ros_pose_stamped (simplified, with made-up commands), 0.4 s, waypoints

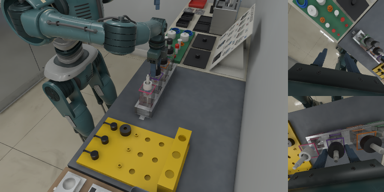R 369 67 161, 0 -1 -100, -3 100 -1, 56. L 239 419 316, 1 1 -100, 47 -89 0, 56. Base. Camera 629 -689 740, -28 68 -68, 92 39 0
right_pose: {position: {x: 0.3686, y: 0.0673, z: 0.1611}, orientation: {x: -0.015, y: 1.000, z: -0.003, w: 0.000}}
right_gripper: {position: 0.0562}
left_pose: {position: {x: 0.2386, y: 0.4187, z: 0.3163}, orientation: {x: -0.971, y: -0.240, z: -0.005, w: 0.003}}
left_gripper: {position: 0.0556}
base: {forward: 0.0000, left: 0.0000, turn_left: 0.000}

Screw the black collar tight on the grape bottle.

right_pose: {position: {x: 0.3686, y: 0.0673, z: 0.1611}, orientation: {x: -0.429, y: 0.903, z: -0.003, w: 0.001}}
left_pose: {position: {x: 0.2389, y: 0.4184, z: 0.3162}, orientation: {x: -0.971, y: -0.240, z: -0.005, w: 0.003}}
